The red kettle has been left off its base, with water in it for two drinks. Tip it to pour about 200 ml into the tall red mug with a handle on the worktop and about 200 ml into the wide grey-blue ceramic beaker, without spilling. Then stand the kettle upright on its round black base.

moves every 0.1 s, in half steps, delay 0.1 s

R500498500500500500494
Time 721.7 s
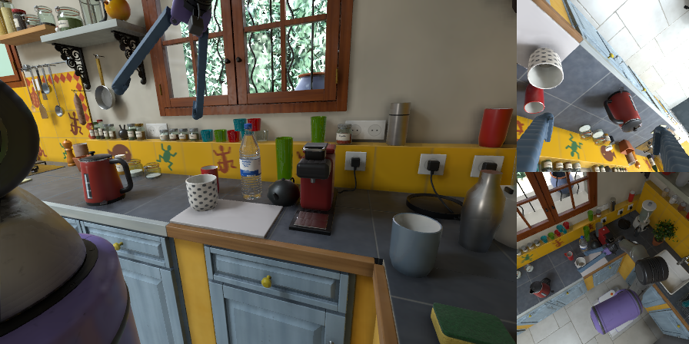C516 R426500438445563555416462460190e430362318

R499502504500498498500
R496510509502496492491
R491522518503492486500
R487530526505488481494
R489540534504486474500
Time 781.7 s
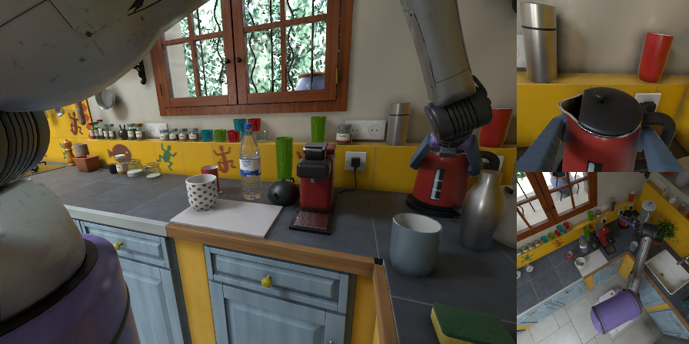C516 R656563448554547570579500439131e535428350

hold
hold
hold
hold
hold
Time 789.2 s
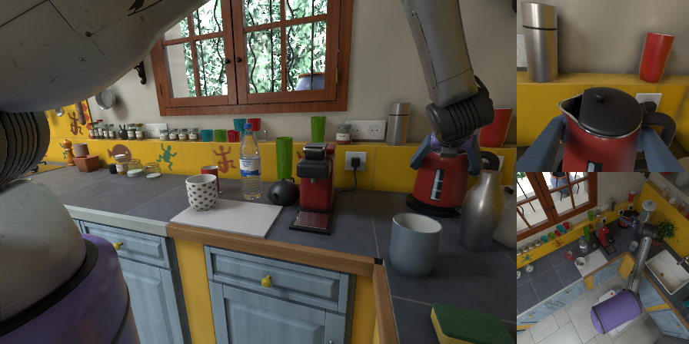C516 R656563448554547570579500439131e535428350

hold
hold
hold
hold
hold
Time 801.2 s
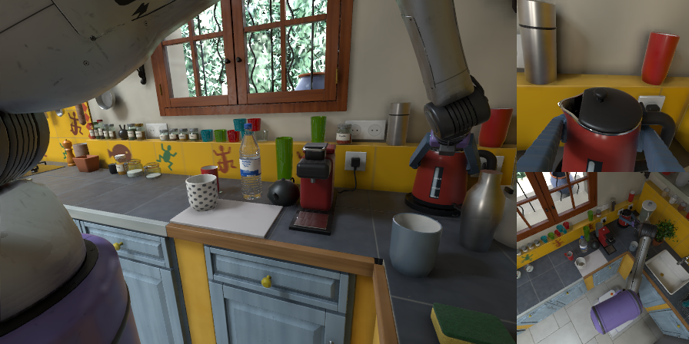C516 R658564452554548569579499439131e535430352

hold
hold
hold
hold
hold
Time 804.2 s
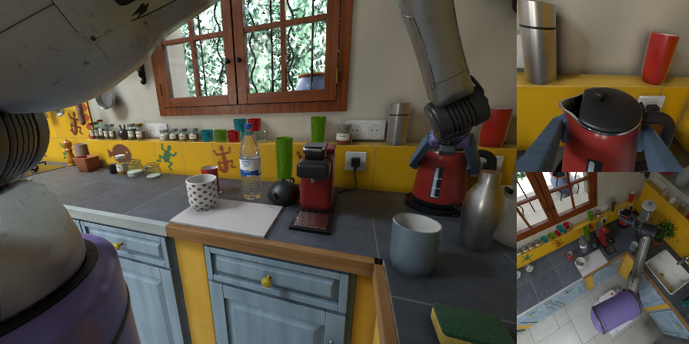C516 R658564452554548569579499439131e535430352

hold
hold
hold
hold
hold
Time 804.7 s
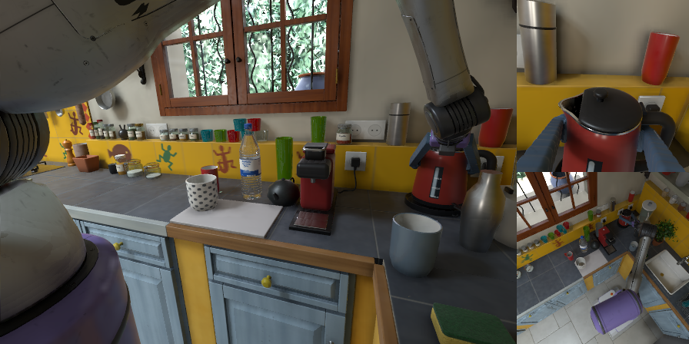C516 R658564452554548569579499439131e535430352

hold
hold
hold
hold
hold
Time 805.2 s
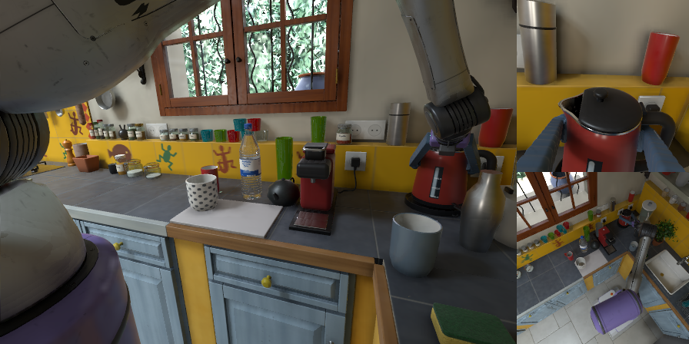C516 R658564452554548569579499439131e535430352

hold
hold
hold
hold
hold
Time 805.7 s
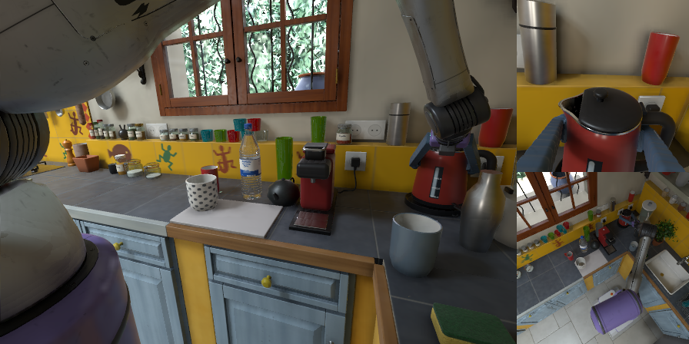C516 R658564452554548569579499439131e535430352

hold
hold
hold
hold
hold
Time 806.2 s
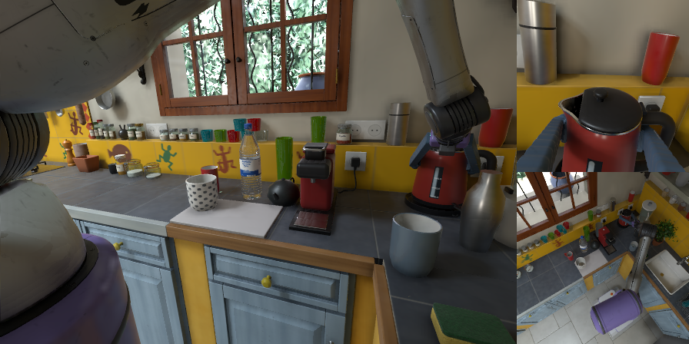C516 R658564452554548569579499439131e535430352

hold
hold
hold
hold
hold
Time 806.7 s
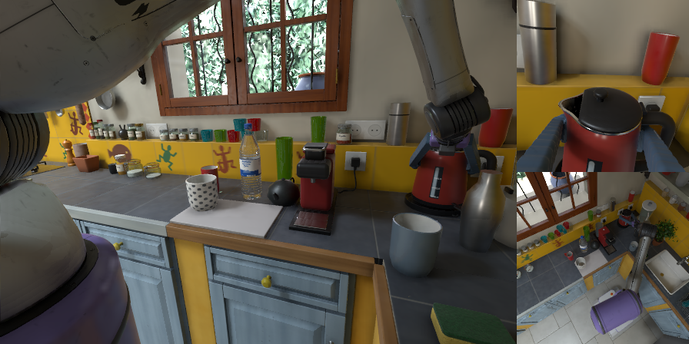C516 R658564452554548569579499439131e535430352

hold
hold
hold
hold
hold
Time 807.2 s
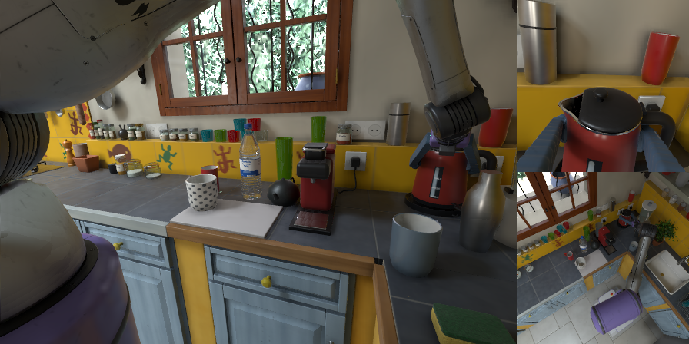C516 R658564452554548569579499439131e535430352

hold
hold
hold
hold
hold
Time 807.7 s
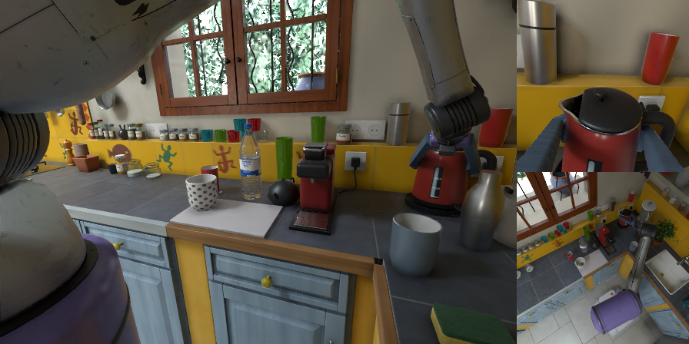C516 R658564452554548569579499439131e535430352

hold
hold
hold
hold
hold
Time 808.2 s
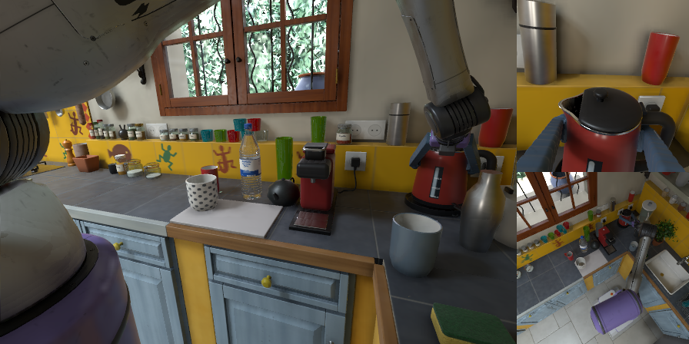C516 R658564452554548569579499439131e535430352

hold
hold
hold
hold
hold
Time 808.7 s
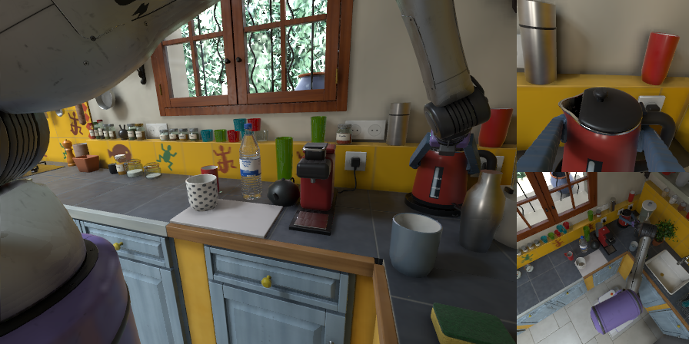C516 R658564452554548569579499439131e535430352

hold
hold
hold
R498500501500500498500
R496500501
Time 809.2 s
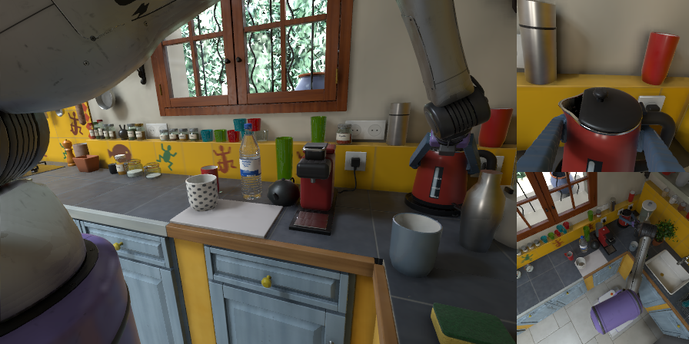C516 R658564452554548569579499439131e535430352

R493500502501500496500
R493498502499500496500
R494498501499500496500
R496500501500500498523
R498500501
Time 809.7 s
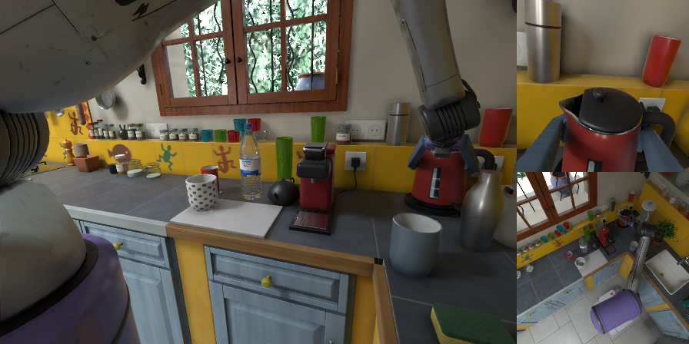C516 R657564452556546569579496439132e535430353

hold
hold
hold
hold
hold
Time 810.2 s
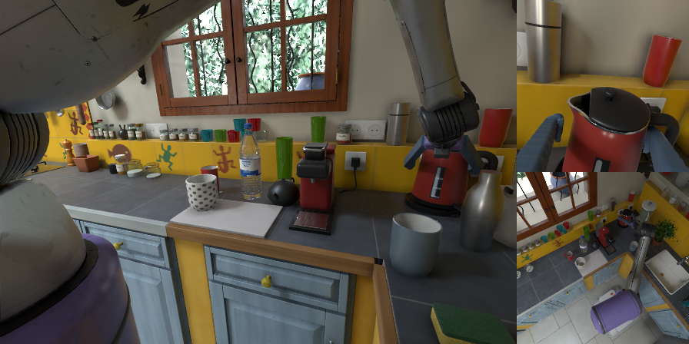C516 R657564453556546569579496439154e535430354

hold
hold
hold
hold
hold
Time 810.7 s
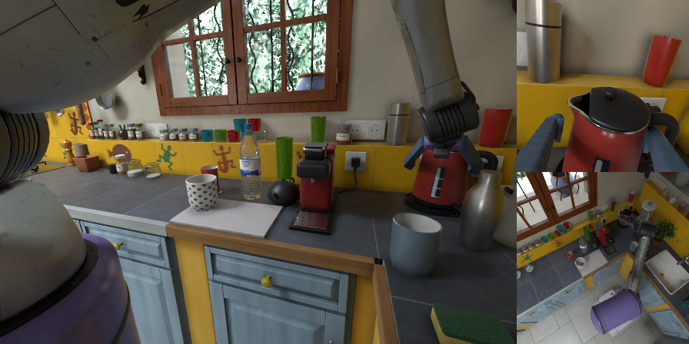C516 R657564453556546569579496439154e535430354

hold
hold
hold
hold
hold
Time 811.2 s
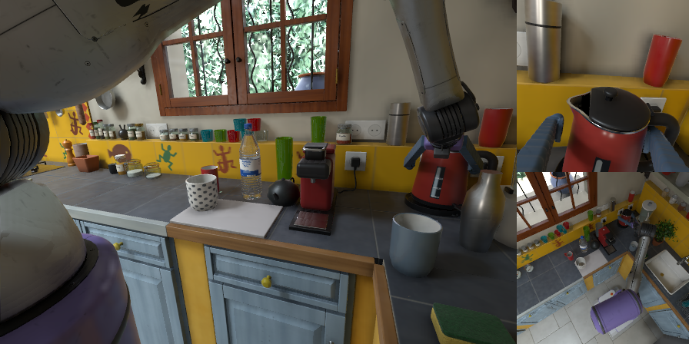C516 R657564453556546569579496439154e535430354

hold
hold
hold
hold
hold
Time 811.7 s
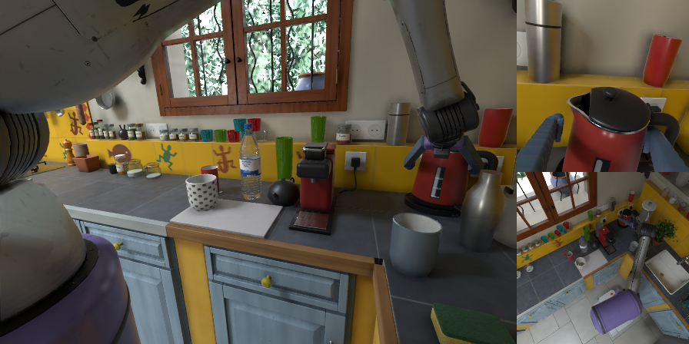C516 R657564453556546569579496439154e535430354

hold
hold
hold
hold
hold
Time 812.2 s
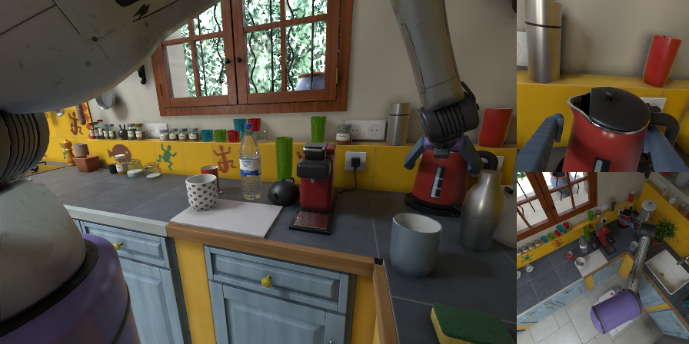C516 R657564453556546569579496439154e535430354

hold
hold
hold
hold
hold
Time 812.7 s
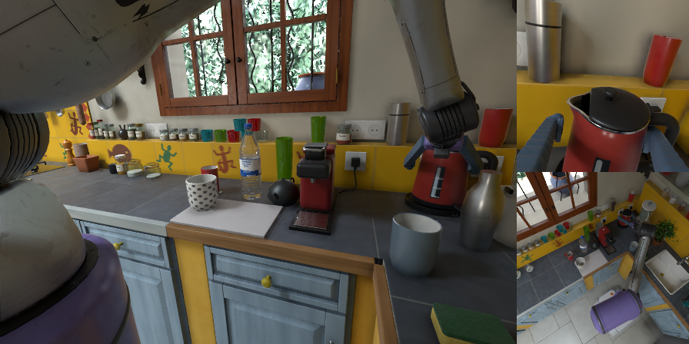C516 R657564453556546569579496439154e535430354

hold
hold
hold
hold
hold
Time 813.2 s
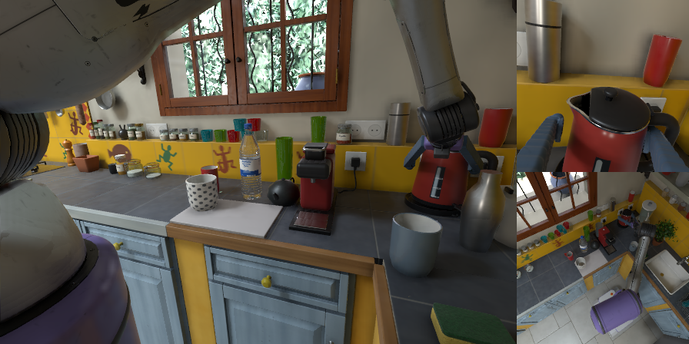C516 R657564453556546569579496439154e535430354

hold
hold
hold
hold
hold
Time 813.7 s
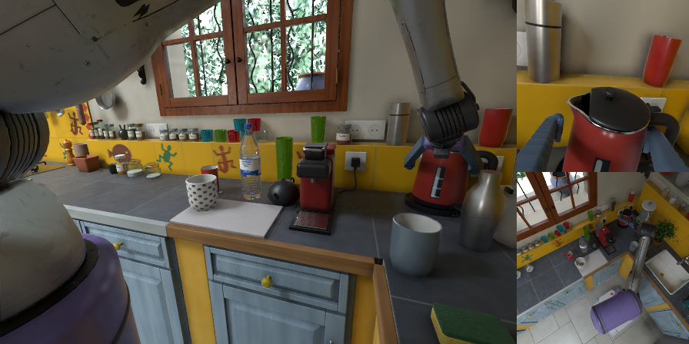C516 R657564453556546569579496439154e535430354

hold
hold
hold
hold
hold
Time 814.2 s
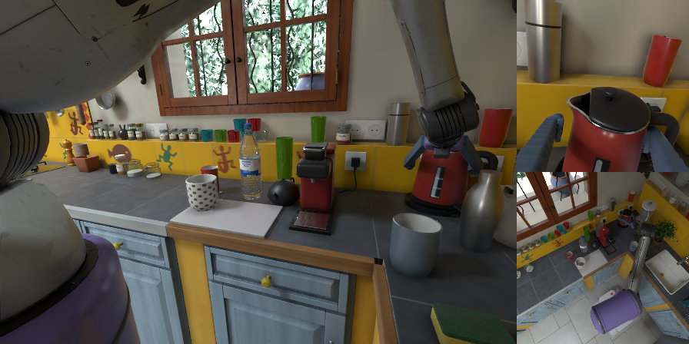C516 R657564453556546569579496439154e535430354

hold
hold
hold
hold
hold
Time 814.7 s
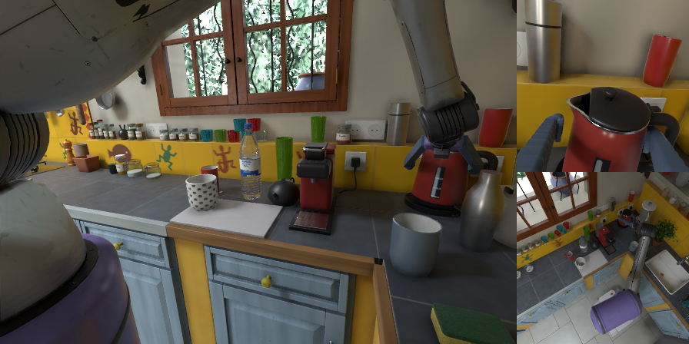C516 R657564453556546569579496439154e535430354

hold
hold
hold
hold
hold
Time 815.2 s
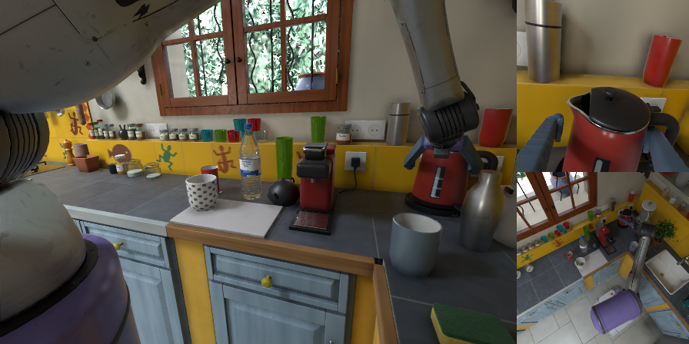C516 R657564453556546569579496439154e535430354

hold
hold
hold
hold
hold
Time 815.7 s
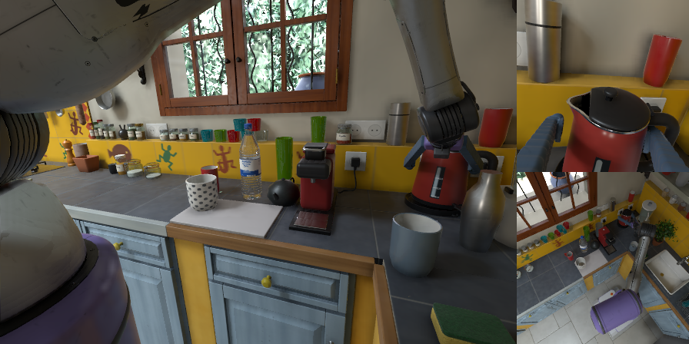C516 R657564453556546569579496439154e535430354

hold
hold
hold
hold
hold
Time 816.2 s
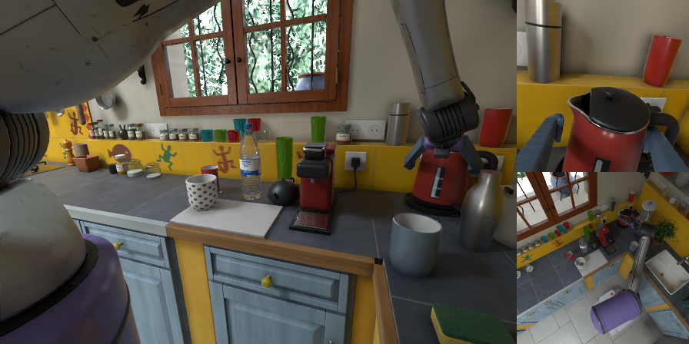C516 R657564453556546569579496439154e535430354

hold
hold
hold
hold
hold
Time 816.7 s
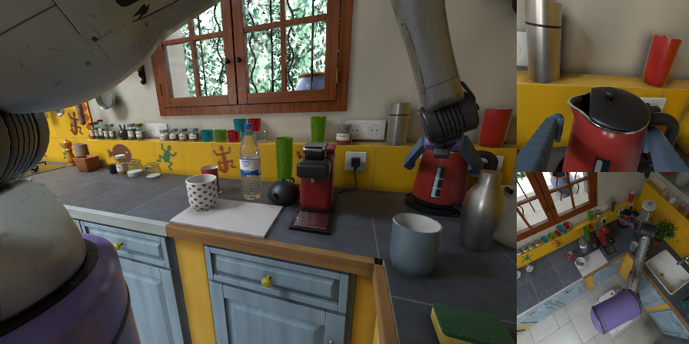C516 R657564453556546569579496439154e535430354

hold
hold
hold
hold
hold
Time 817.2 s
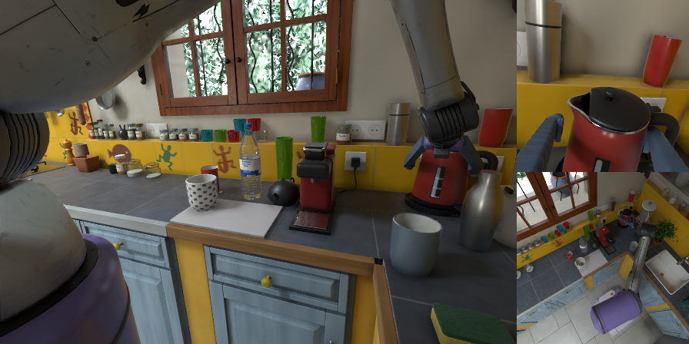C516 R657564453556546569579496439154e535430354

hold
hold
hold
hold
hold
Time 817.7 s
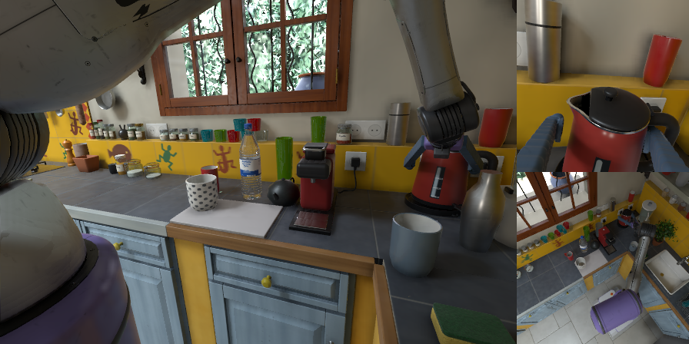C516 R657564453556546569579496439154e535430354

hold
hold
hold
hold
hold
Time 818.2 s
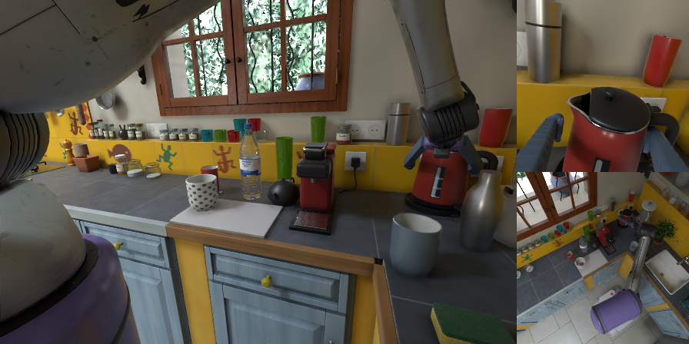C516 R657564453556546569579496439154e535430354

hold
hold
hold
hold
hold
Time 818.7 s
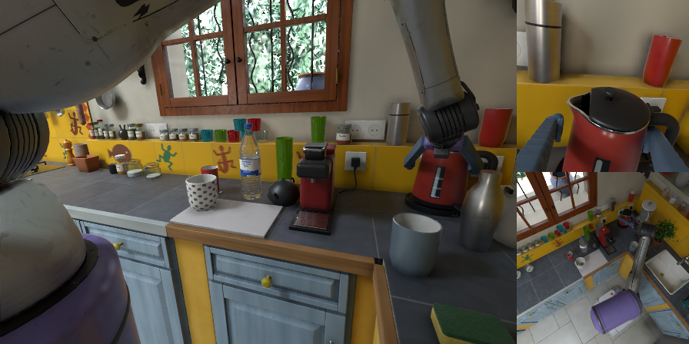C516 R657564453556546569579496439154e535430354

hold
hold
hold
hold
hold
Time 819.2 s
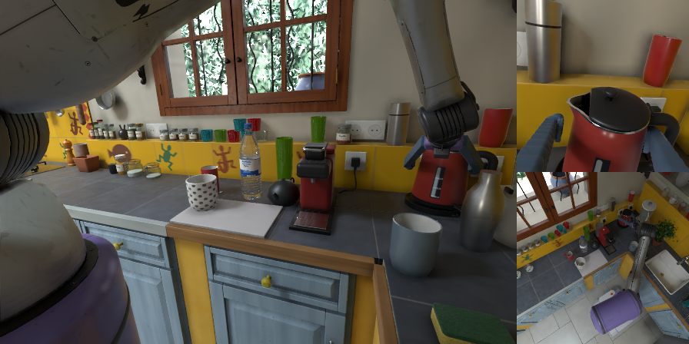C516 R657564453556546569579496439154e535430354

hold
hold
hold
hold
hold
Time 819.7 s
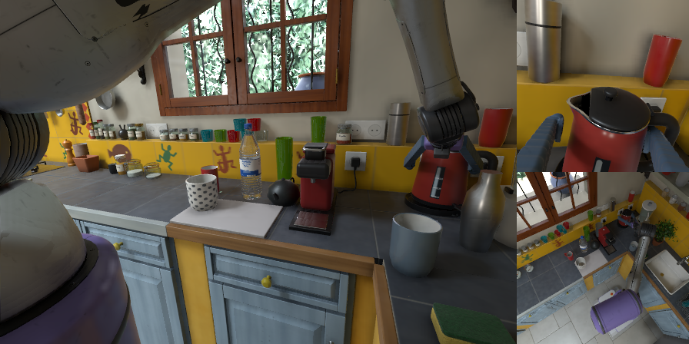C516 R657564453556546569579496439154e535430354

hold
hold
hold
hold
hold
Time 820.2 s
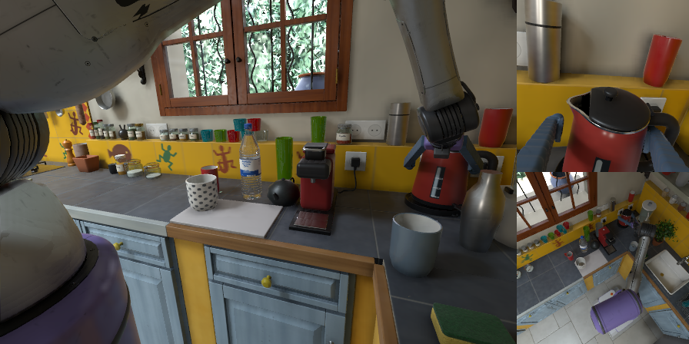C516 R657564453556546569579496439154e535430354

hold
hold
hold
hold
hold
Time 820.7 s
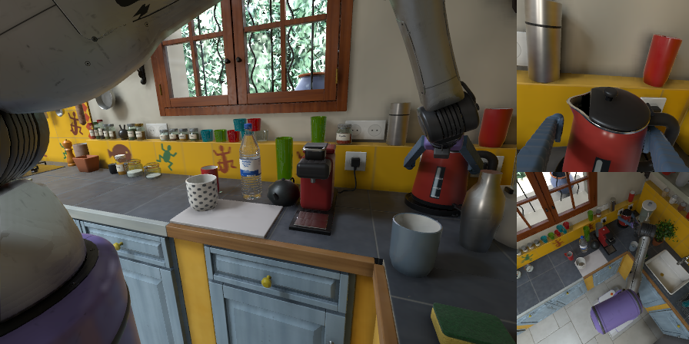C516 R657564453556546569579496439154e535430354

hold
hold
hold
hold
hold
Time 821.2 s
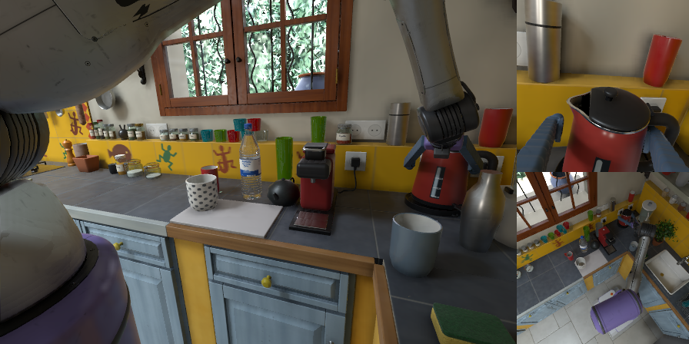C516 R657564453556546569579496439154e535430354

hold
hold
R501496496
R505496495
R508496494
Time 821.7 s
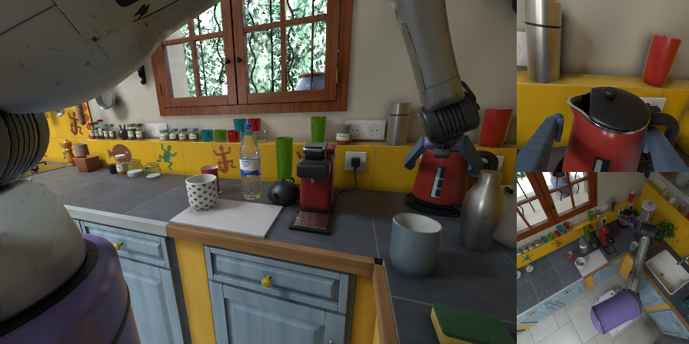C516 R658564452556546569579496439154e535430353

R508498494
R505496495
R505496495
hold
hold
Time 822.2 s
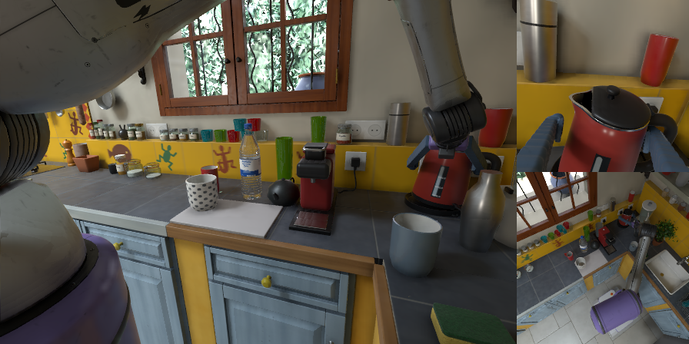C516 R659564451556546569579496439154e536431353

hold
hold
hold
hold
hold
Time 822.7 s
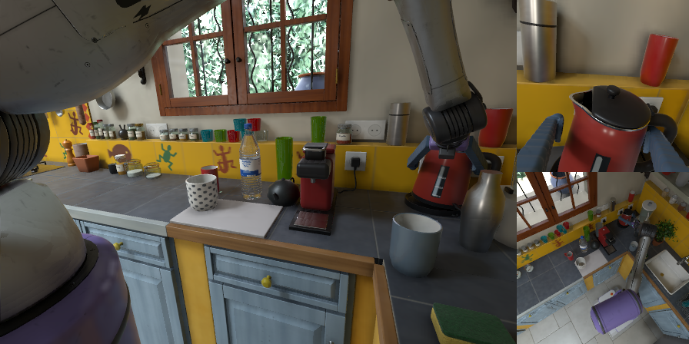C516 R659564451556546569579496439154e536431353

hold
hold
hold
hold
hold
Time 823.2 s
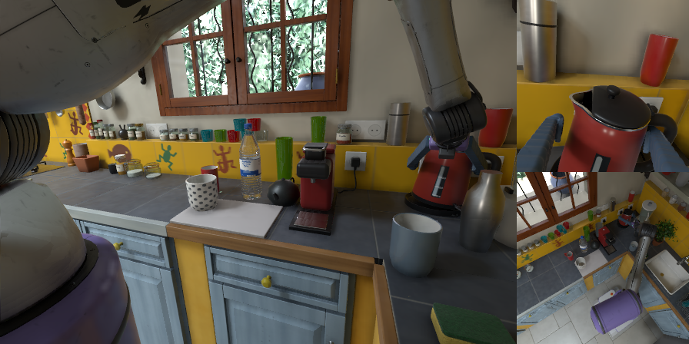C516 R659564451556546569579496439154e536431353

hold
hold
hold
hold
hold
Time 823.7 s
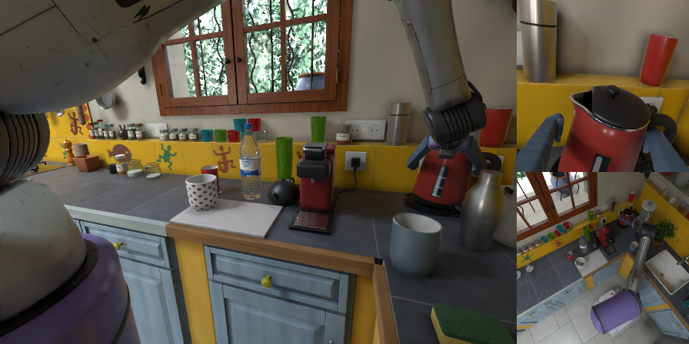C516 R659564451556546569579496439154e536431353

hold
hold
hold
hold
hold
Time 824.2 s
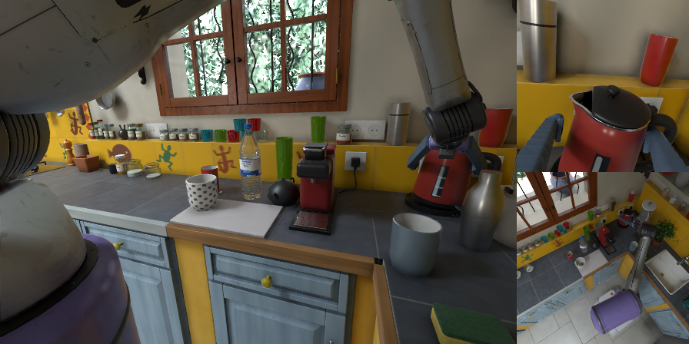C516 R659564451556546569579496439154e536431353

hold
hold
hold
hold
hold
